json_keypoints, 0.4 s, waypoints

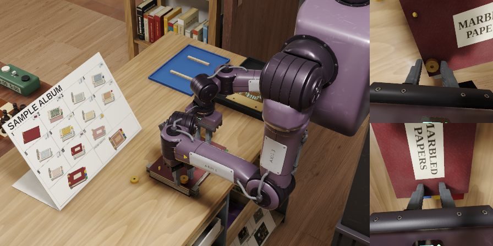R 434 -35 50, 0 0 -100, 100 0 0, 30. L 387 141 53, -1 0 -100, -37 -93 0, 36. Base. Camera -229 1032 1204, 43 -62 -65, -83 -56 0
{"right": {"points": [433.8, -34.8, 169.7, 409.2, -35.0, 49.7, 458.8, -34.9, 49.8]}, "left": {"points": [388.2, 141.5, 173.4, 376.9, 115.4, 53.5, 397.3, 167.3, 53.2]}, "base": [0.0, 0.0, 0.000]}

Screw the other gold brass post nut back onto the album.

{"right": {"points": [433.6, -35.1, 167.3, 408.5, -35.5, 47.4, 458.2, -35.4, 47.3]}, "left": {"points": [403.9, 146.3, 196.3, 400.8, 118.6, 76.4, 406.5, 174.0, 76.3]}, "base": [0.0, -0.1, 0.000]}
